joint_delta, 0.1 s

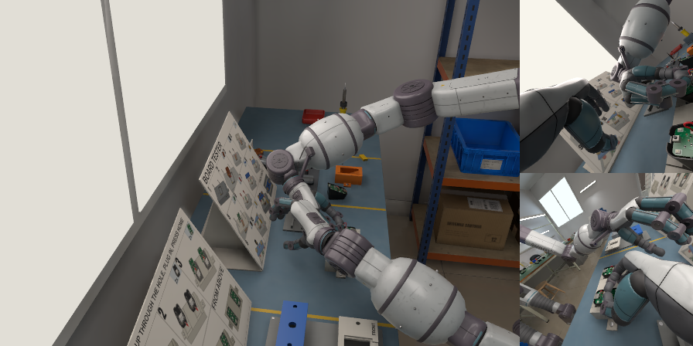R joints 95 23 -93 51 144 -93 -44, 682 -53 852, -84 7 -53, 8 100 0, 0, tips 24 47 134, 28 67 136, 9 56 79. L joints 47 19 -21 96 64 -34 -47, 829 30 889, 59 -40 -70, -40 61 -68, 57, tips 21 -19 153, 30 -97 155, 5 -97 154. Torso joints 462. Base. Camera 709 1095 1660, 15 -86 -49, -99 -17 0

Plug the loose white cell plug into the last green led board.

R500500500500500500500503t500493499i499509499m500498510 L500500500500500500500501t500500500i500500500m500500501 B500500500
